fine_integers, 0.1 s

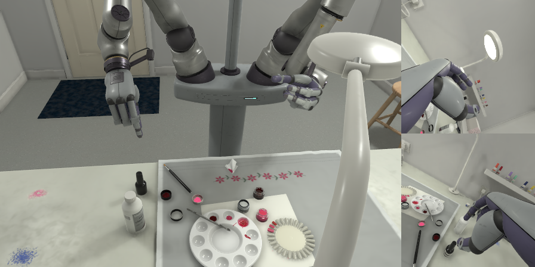R 585 -270 937, 24 21 -95, 95 13 28, 21, tips 17 21 137, 25 81 138, 6 36 98, -11 31 88. L 531 91 1041, 38 -87 32, -92 -39 4, 45, tips 17 -20 137, 25 -82 138, 5 -83 138, -11 -31 88. Camera 1174 -88 1372, -80 -3 -60, -4 100 1
58460,-26989,93670,19715,23252,4958,2063,1662,2125,13699,2512,8052,13814,550,3623,9846,-1093,3105,8796,53113,9119,104128,12211,-7594,16483,4550,1680,-2047,13696,2526,-8213,13838,550,-8282,13785,-1090,-3075,8811

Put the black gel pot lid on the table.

60109,-25376,91951,17964,23486,3613,2050,1621,2122,13633,2534,8071,13818,550,3631,9845,-1089,3113,8796,53420,8813,103536,11308,-7154,15541,4571,1692,-1969,13709,2522,-8233,13841,550,-8302,13790,-1092,-2997,8789
